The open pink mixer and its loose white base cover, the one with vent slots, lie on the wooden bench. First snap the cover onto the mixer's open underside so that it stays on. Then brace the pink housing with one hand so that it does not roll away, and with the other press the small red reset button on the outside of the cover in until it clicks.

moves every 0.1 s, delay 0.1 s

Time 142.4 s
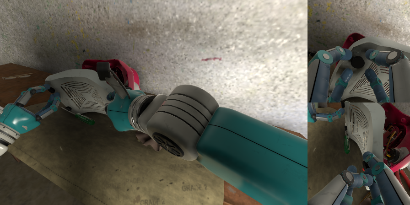C532 R478544321437535570578536552000t500519609i518500630m500523631r486500630e567528238 L425546347537467587518411458031t500522623i522500623m500478623r478500623e432548235 E526531

Rm500497499 L501498502t500497499i496500499m500504499r504500499
Rm500501500r497500500 L501498501t500494498i491500497m500508497r508500497
Rr497500500 Lt500503502i501500501m500496502r495500502
Rm500502500 L501499500m500495502
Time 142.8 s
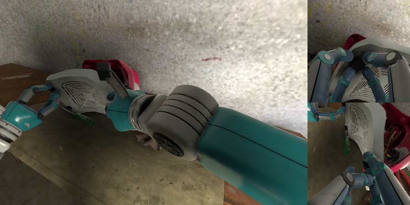C532 R478544321437535570578536552000t500519609i518500630m500524631r483500631e567528238 L425546349537467587518411458019t500516621i519500623m500484621r484500621e432548236 E526531

Rm500499500r497500501 Lt500500502m500496502r496500502
Rm500499500r497500501 L500499500t500496501
Rm500499500 Lt500495500
Rt500501499r497500500 Lt500494500
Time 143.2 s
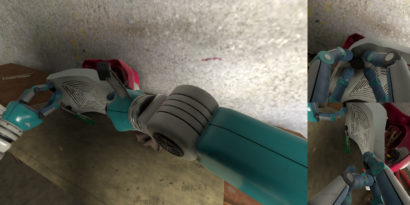C532 R478544321437535570578536552000t500519609i518500630m500525631r482500631e567528238 L425546349537467587518411458024t500517624i521500623m500480623r480500623e432548236 E526531

Rr497500500 Lt500494500
Rr497500500 Lt500497500i499500500m500501500r501500500
Rm500499500r498500500 L500499500t500490494i484500493m500516493r515500493
Lt500484488i474500485m500526485r525500485
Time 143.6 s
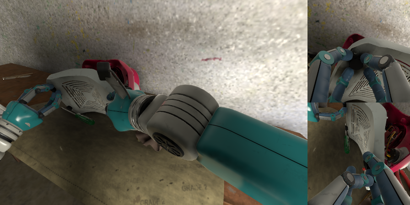C532 R478544321437535570578536552000t500520609i518500630m500526631r484500630e567528238 L425546349537467587518411458019t500513624i521500623m500480623r481500623e432548236 E526531

Rt500501500 Lt500480485i469500480m500529481r528500481
Rt500502499m500497500r496500501 Lt500478484i472500480m500531478r524500483
Rr496500501 Lt500476483i469500477m500534474r526500481
Rm500496500 Lt500474479i466500472m500537469r529500477
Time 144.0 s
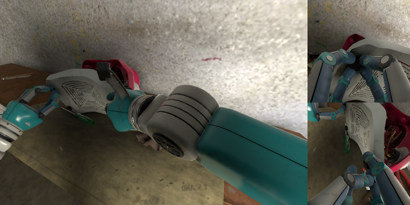C532 R478544321437535570578536552000t500520609i518500630m500526632r486500630e567528238 L425546349537467587518411458014t500511622i516500621m500484622r489500619e432548236 E526531

Rm500495500r497500500 Lt500472476i463500467m500539464r531500473
Rm500494499r497500500 Lr531500474
Rt500501499m500490498 Lr530500475
Rm500488497r497500501 Lt500473477r529500477
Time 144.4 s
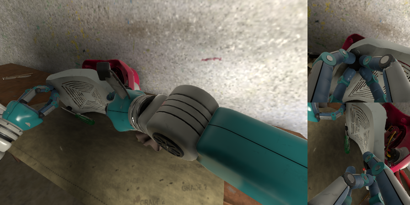C532 R478544321437535570578536552000t500519610i518500630m500527632r484500631e567528238 L425546349538467587518411458013t500510621i516500621m500484622r490500617e432548236 E526531

Rt500502498m500491498r497500501
R501498499t500502498m500496498r496500501
R502497495t500501498m500497498r497500500
R505496491m500498498r497500500 Lr528500478
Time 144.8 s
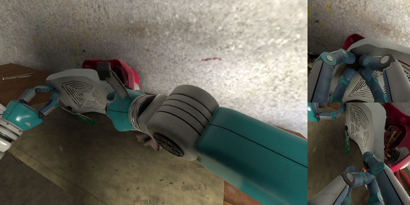C532 R478544321437535570578536552000t500517612i518500630m500526632r482500631e567528238 L425546349538467587518411458013t500510621i516500621m500484622r490500617e432548236 E526531

R507493489
R509491487m500503500r498500500
R513487485m500502500 L498497500500502499500
R517483485499499499500t500501500m500499500e524496499 L496494499500504499500
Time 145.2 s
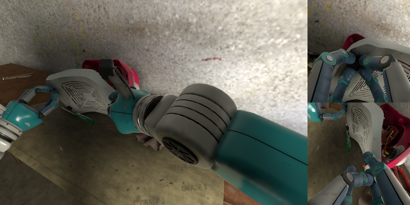C532 R482541316437535570578536552000t500519610i518500630m500525631r485500630e573530234 L425546349538467586518411458013t500510621i516500621m500484622r490500617e431548236 E526531

R518482497499495495500t500503500m500499500r497500501e530478516 L494491497500506499500
R518481511499491492500m500498500e531461531 L494488497500507500500m501539463r529501479
R518479518498489492500m500498500r496500501 L496488503496506501500
R518479520498489492500m500497500r496500501 L498489510492506502500
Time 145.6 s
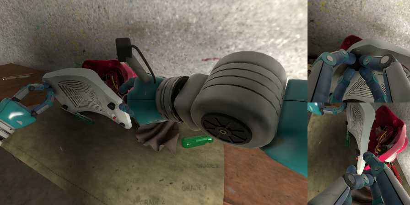C532 R489535315435540565576531557000t500520610i518500630m500526631r484500631e583521241 L423543348545467583515411457013t500510622i515500621m500484622r490500618e425548236 E526531

R518480520498490491500 L499490514490506503500
R517481520498490491500r497500500 L500491515489505503500
R515485523498493494500 L500491515489505503500
R512490526499496497500 L500491515490505503500
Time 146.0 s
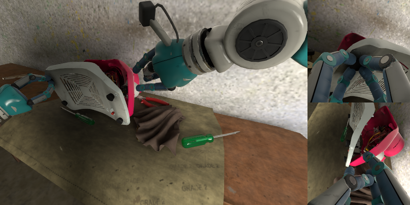C532 R497527324431550553570523568000t500521611i518500630m500526631r481500631e592496254 L423540354554482582516406470013t500510622i515500620m500484622r490500618e412545238 E526531

R507495522m500497500r498500500 L501493516490505503500
R504498516r499500500e493491506 L504495518489505503500
R502499508r497500500 L506496519489505503500i464501469r529501477
R500498502m500497499 L506497519490505503500i464501469r529501477
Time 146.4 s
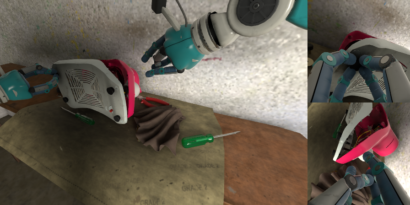C532 R501524334431552550568522570000t500520611i518500630m500527632r485500630e590487258 L425537362562501579521403486013t500511622i515500620m500484621r490500619e395539248 E526531

Rr496500501 L506497519490505503500i464501469r528501477
Rr496500501 L506497518489505503500i464501469r528501477
R500499499m500497499 L505498516491504503500i465501469m501539462r528501477
Rm500497500r497500500 L503498512493503502500i465501469r529501477
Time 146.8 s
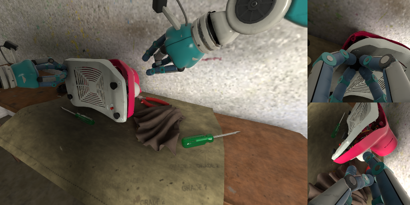C532 R501524335431552550568522570000t500521611i518500630m500526631r484500631e590487259 L427537370567515573525403498013t500511622i514500620m500484621r490500619e388533257 E526531

Rm500496500r497500500 L502498508494502501500i465501469r528502477
Rm500497500 L501498506496502501500i465501470r528502477
Rr497500501 L501498503i465501470r528502477
Rm500498500r497500501 Li465502470r528502477
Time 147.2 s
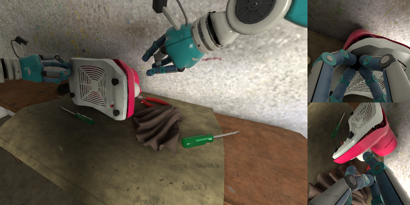C532 R501524334431552550568522570000t500520611i518500630m500526632r485500630e590487259 L429537374569524568528404505013t500510622i514500620m500484621r490500619e385528265 E526531

Li465502470r528502477
Rr497500500 Li465502470r528502477
Rm500497499 Li465502470r528502477
L501499501i465502470r528502477
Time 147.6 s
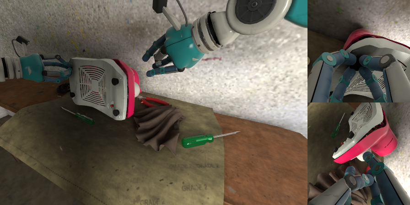C532 R501524334431552550568522570000t500520611i518500630m500527632r483500631e590487258 L429537374569524568528404505013t500510622i514500620m500484621r490500619e385528265 E526531

Rr498500500 L503500503i465502470r528502477
Rm500497499 L505501505i465502470r528502477
Rm500496500 L506502505i465502470r528502478
Rr496500501 L506502505i465502470m500539461r528502478
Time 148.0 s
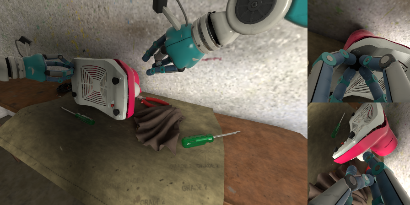C532 R501524334431552550568522570000t500521611i518500630m500526631r486500630e590487259 L430537377569524568528404505013t500510621i515500620m500484621r490500618e386529267 E526531

Rt500502499m500497500r496500501 L505502504i464502469r528502478
Rm500497500 L505503504i464502469r528502479
Rt500502498r497500500 L505503504i464502469r528502479
Rt500501498m500497499r497500500 L505503503i464502468r527502479
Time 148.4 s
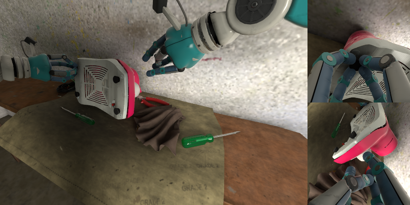C532 R501524334431552550568522570000t500521611i518500630m500527632r483500631e590487259 L432538378569524568528404505013t500510621i515500621m500484621r491500618e387529269 E526531

Rm500497499 L504503502i464502468r527502479
Rt500501499r497500501 Li463502468r527502480
Rt500501499m500497500 Li463502468r527502480
Rm500497500 Li463502468r527503480
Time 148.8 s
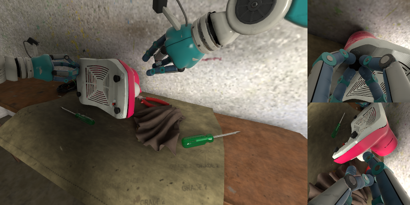C532 R501524334431552550568522570000t500521611i518500630m500526631r484500631e590487259 L432538379569524568528404505013t500510621i515500621m500484621r491500618e388529270 E526531

Rm500496499r496500501 Li463502467r527503480
Rt500502499m500497499r498500500 L502502500500499501500t500478484i470502478m501534473r521502486
L502502500500495502500t500492495i488501494m500514493r508501496
Rm500497500r499500500 L501502501500491502500t500501500i501500500m500499500r499500500
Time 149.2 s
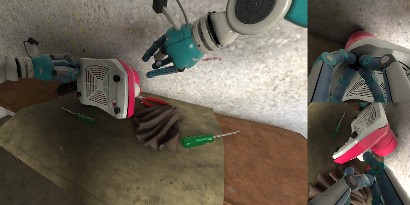C532 R501524334431552550568522570000t500521611i518500630m500526631r481500631e590487259 L433538380569524569528404505013t500511622i516500621m500484622r491500618e388529270 E526531

Rr498500500 Lt500502500i501500500m500498500r498500501
Rt500501499 L501501500500497501500t500502500i501500500r497500501
Rm500497499 Li500500499m500499499
Rt500501499r497500501 L500499500
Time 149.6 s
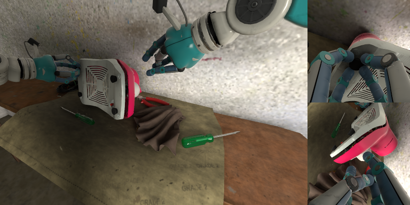C532 R501524334431552550568522570000t500521611i518500630m500527632r485500630e590487259 L433539380563525574530405508019t500514622i519500622m500481622r489500618e387529268 E526531

Lr497500501
Rm500497500 Lt500498501i503500501m500501501r490500505
Rm500496500r496500501 Lt500497501
Rr498500500
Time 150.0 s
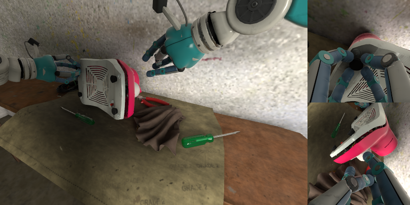C532 R501524334431552550568522570000t500521611i518500630m500527632r482500631e590487259 L433539380563525574530405508019t500513623i520500622m500481622r484500620e387529268 E526531

Rm500497499 Lt500501500m500501501
Rr499500500 Lt500488493i483500492m500517491r517500492
Rr498500500 Lt500477483i467500479m500533477r533500478
Rm500496500 Lt500470474i460500465m500540463r540500464
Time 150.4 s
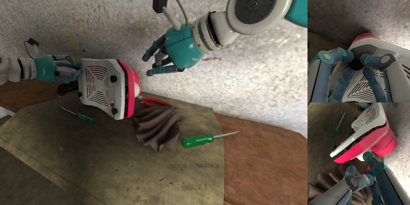C532 R501524334431552550568522570000t500521611i518500630m500526631r484500631e590487259 L433539380562525574530405507014t500511622i516500621m500483622r488500619e387529268 E526531

Rm500496499 Lt500471476i464500469m500539464r532500472
Rm500496500r497500501 Lt500473478i465500470m500540464r530500475
Rm500497499 Lm500540465r528500478
Lt500474478
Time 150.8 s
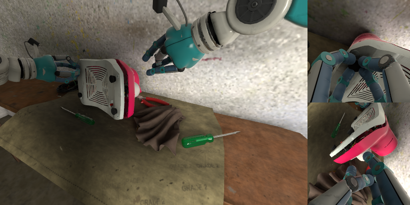C532 R501524334431552550568522570000t500521611i518500630m500526632r484500631e590487259 L433539380562526574530405508013t500509621i515500620m500482622r490500617e387529268 E526531

Rr496500501
Rm500497500
Rm500497500r498500500
Rr499500500
hold
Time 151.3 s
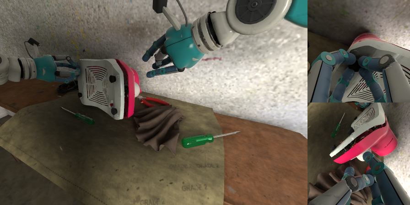C532 R501524334431552550568522570000t500521611i518500630m500526632r481500631e590487259 L433539380563526574530405508013t500509621i515500620m500482622r490500617e387529268 E526531

Rr498500500 L499498499
Rr498500500 L498496498i465499470m501540464r528499479
Rr498500500 L497494496
L495492495
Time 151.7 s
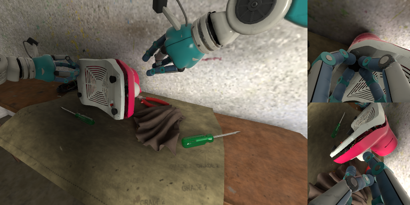C532 R501524334431552550568522570000t500521611i518500630m500526632r485500630e590487258 L432539379563526574530405508013t500509621i515500620m500482622r490500617e387529268 E526531

Rt500500499 L495490493i465499470m501540463r528499478
Rr496500501 L495490492t500474479i466499471r528499478
L495491493i466499471m501540463r528499478
Rt500501498 L496492494i466499471m501540463r528498478
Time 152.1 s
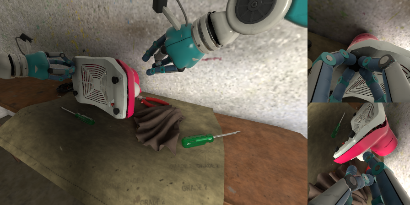C532 R501524334431552550568522570000t500520611i518500630m500526631r485500630e590487258 L430536377562526574530405507013t500508621i514500620m500482622r490500618e384527265 E526531

Rt500501499 L498495496500500499500i466498471m501540463r528498478
Rt500502499r497500500 Li466498471m501540463r528498478
Rr497500500 Li466498471m501540463r528498478
Li466498471m501540463r528498478
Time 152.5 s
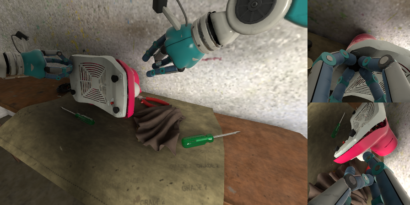C532 R501524334431552550568522570000t500520611i518500630m500526631r482500631e590487259 L429534375562526574530405507013t500508621i514500620m500482622r490500618e383527264 E526531

Rr498500500 L500498499i466498471m501540463r528498478
L500498499500500499500i466498471m501540462r528498478
Re501502501 Li466498471m501540462r528498478e500505500
R500498499t500501499r497500501e502504501 Li466498471m501540462r528497478e498507501
Re502505502 L500497500i466498471m501540462r528497478e496507502
